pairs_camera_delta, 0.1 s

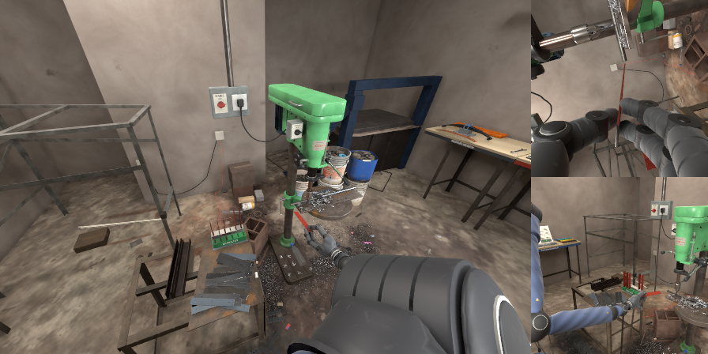R 240 286 1092, -47 -41 78, -25 91 32, 0, tips 0 -10 175, 15 9 177, -15 9 177. Base. Head -45 32. Camera 1085, 0 -85 -53

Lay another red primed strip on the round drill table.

position x=+36 y=+4 z=+6 rotation rx=+7.2 ry=+1.7 rz=-3.6 thumb thumb_x=+0 thumb_y=+24 thumb_z=-13 index index_x=+0 index_y=-23 index_z=-12 middle middle_x=+0 middle_y=-22 middle_z=-12 | base forward=+0 left=+0 turn_left=+0.0 | head pan=+0.1 tilt=+0.0
